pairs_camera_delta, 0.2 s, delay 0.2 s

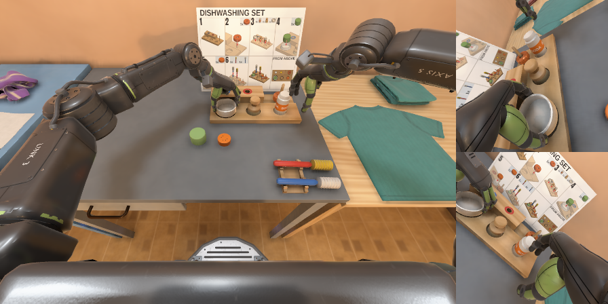R 224 -165 526, 0 58 82, -14 -81 57, 66, tips 15 6 125, 23 87 125, 6 87 125, -10 40 66, -21 39 60. L -10 -180 643, 1 58 81, -91 35 -23, 72, tips 16 -3 125, 24 -91 125, 6 -90 125, -10 -43 56, -22 -42 51. Base. Head 0 54. Camera 1307, 0 -58 -82

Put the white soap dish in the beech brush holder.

R: position x=+0 y=+0 z=+0 grip=+1 thumb thumb_x=+0 thumb_y=+0 thumb_z=+0 index index_x=+0 index_y=+0 index_z=+0 middle middle_x=+0 middle_y=+0 middle_z=+0 ring ring_x=+0 ring_y=+0 ring_z=-1 little little_x=+0 little_y=+0 little_z=+0 | L: position x=+1 y=+4 z=+7 grip=-15 thumb thumb_x=+1 thumb_y=-21 thumb_z=-1 index index_x=-1 index_y=+12 index_z=+0 middle middle_x=+0 middle_y=+9 middle_z=-1 ring ring_x=+0 ring_y=+0 ring_z=+0 little little_x=+1 little_y=+0 little_z=+0 | base forward=+0 left=+0 turn_left=+0.0 | head pan=+0.1 tilt=+0.0
